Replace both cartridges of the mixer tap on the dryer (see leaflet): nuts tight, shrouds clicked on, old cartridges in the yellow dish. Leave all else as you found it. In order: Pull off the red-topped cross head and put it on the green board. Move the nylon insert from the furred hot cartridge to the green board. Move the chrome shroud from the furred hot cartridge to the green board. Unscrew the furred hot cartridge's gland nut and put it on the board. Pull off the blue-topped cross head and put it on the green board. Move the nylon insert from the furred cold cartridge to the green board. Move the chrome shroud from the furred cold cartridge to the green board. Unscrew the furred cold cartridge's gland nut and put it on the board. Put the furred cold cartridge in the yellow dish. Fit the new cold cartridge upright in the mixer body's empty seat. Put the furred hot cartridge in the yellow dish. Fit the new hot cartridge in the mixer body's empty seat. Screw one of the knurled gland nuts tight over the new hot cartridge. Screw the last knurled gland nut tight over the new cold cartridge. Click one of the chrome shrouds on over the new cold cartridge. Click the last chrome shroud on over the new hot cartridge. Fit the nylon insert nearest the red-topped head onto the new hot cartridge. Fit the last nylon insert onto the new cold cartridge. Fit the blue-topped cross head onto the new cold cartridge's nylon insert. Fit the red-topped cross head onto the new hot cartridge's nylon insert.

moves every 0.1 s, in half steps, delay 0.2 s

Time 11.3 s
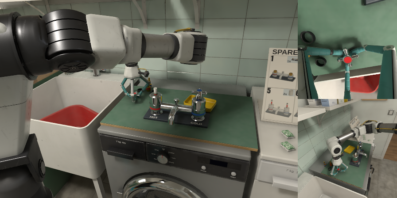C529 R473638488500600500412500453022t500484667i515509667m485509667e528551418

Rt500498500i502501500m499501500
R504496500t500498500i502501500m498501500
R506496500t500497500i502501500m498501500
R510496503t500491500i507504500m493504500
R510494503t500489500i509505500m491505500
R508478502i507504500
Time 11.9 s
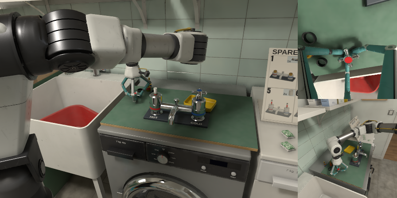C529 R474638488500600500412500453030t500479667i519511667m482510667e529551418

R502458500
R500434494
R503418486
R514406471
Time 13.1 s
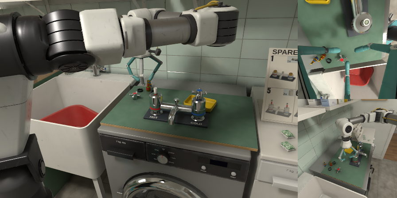C529 R490606465500600501412501453046t500471667i526515667m474515667e545528394

R543490422
R529504446
R518514465
R507512482
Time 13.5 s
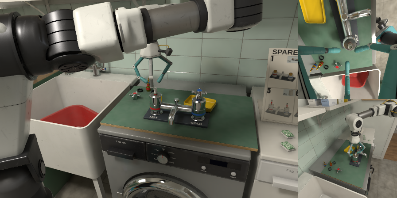C529 R499604451500600501412501453046t500471667i526515667m474515667e548517378

hold
R498500498
hold
hold
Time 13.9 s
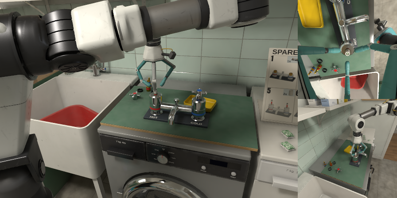C529 R500606449500600500412500453046t500471667i526515667m474515667e548515376

hold
R498512498t500502500i498499500m502499500
R498522498t500505500i496498500m504498500
R498522498
Rt500505500i496498500m504498500
Rt500505500i496497500m504498500
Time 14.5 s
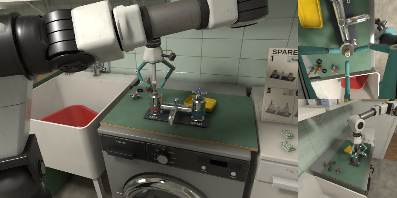C529 R500609449500600500412500453040t500474667i523514667m477513667e548516377

Rt500505500i496497500m504498500
Rt500505500i496497500m504498500
Rt500505500i496498500m504498500
Rt500505500i496498500m504498500
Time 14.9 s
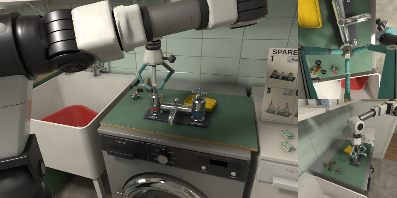C529 R500610449500600500412500453029t500480667i518510667m481511667e548516377

Rt500505500i496498500m504498500
Rt500505500i496498500m504498500
Rt500505500i496498500m504498500
Rt500505500i496498500m504497500
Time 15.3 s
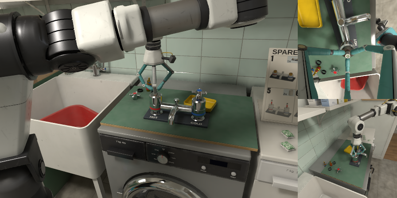C529 R500610449500600500412500453017t500487667i514508667m486508667e548516377

Rt500499500i500500501m504497500
Rt500501500m499500500
R498494498t500503498i497498498m502499498
R498480498i496497497
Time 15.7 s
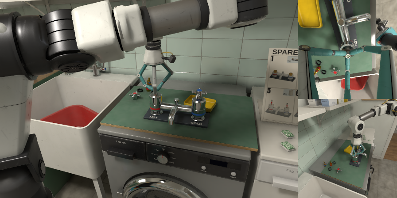C529 R500610449500600500412500453012t500489668i512507668m490506667e548516377

R498462500
R498456508500498500500
R497462522500492500500m503498499
R495484548498486500500
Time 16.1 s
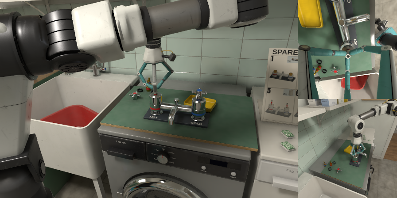C529 R500606449500600501412500453010t500490667i511506667m489506667e548515377

R493510574498476500500
R494542590500466498500
R494568594500454498500
R495592582502450498500i496498499
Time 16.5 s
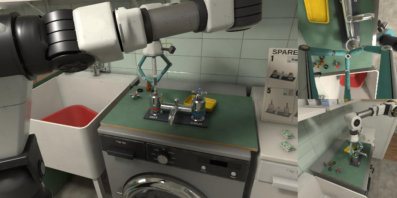C529 R499604459499600500417499444010t500490667i511506667m490506667e547523387

R496608566502450500500t500504498i496498498m503498498
R497614544502456500500i495498498m504498498
R498608526502464500500
R497588510502478498500
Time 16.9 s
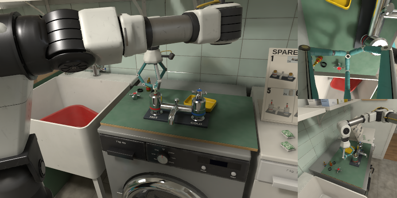C529 R499621474499600499437499422010t500491667i511506667m490506667e543534399

R498562502i496497498
R498532498t500502499i497498499m502498499
R498512496502498500500
hold
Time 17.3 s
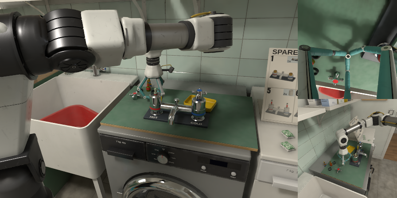C529 R499637476500600499448499415010t500491667i511507667m490506667e541538402

R498498498502500500500i497498498m503498499
Ri496497498
Rt500503498m504498498
Rt500503499m503498499
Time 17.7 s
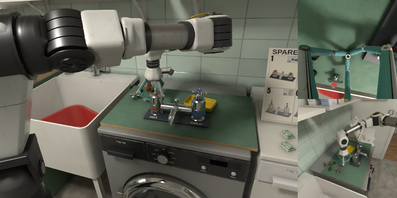C529 R498637476500600500448500414010t500491667i511506667m490506667e541538402

Rt500501500i499499500m501499500
R498496498t500499500i500501500m499500500
Rt500498500i501501500m499501500
Rt500498500i502501500m498501500
R498496498t500497500i503501500m498501500
R498492498t500493500i505503500m495503500
R498476496t500488500i509505500m491505500
R498454496500502500500t500485500i513507502m487508502
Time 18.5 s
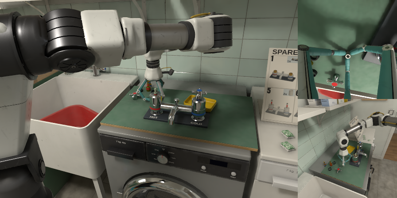C529 R498637476500600500448500415018t500486667i514508667m486508667e541538402

R498426492500504500500t500484513i515508518m485509518
R499406484500506500500t500491516i508505517m492505517
R500390472500510500500i506503514m494503514
R501386458500512500500t500496507i501501504
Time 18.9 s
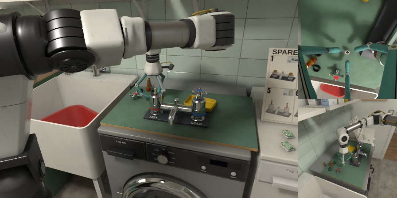C529 R499626475500600500446500416057t500467679i531518682m469518682e543534399

R500390442498514500500
R500400428498516500500
R501416416498514500500e521446425
R502434410500512500500e517444419
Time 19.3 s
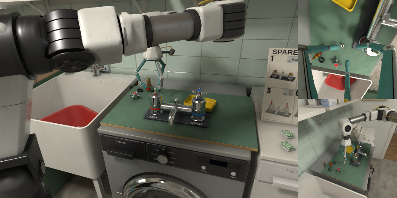C529 R499607466500600501439501420062t500463686i532519686m468519686e546525391

R501460416498508500500e513452427
R500486432498506502500e508462440
R499514456498504502500
R499534478
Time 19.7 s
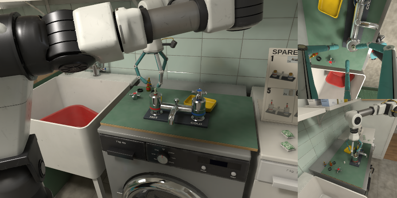C529 R500599452500600501435501424062t500463686i532519686m468519686e548516378

R499554490
R498566496
R498566498
R498556498
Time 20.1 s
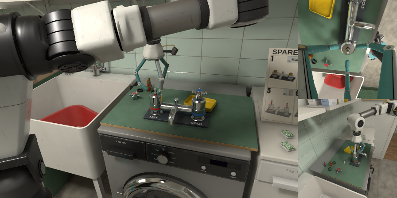C529 R500608449500600500434500425062t500463686i532519686m468519686e548516377

R498536498
hold
hold
hold
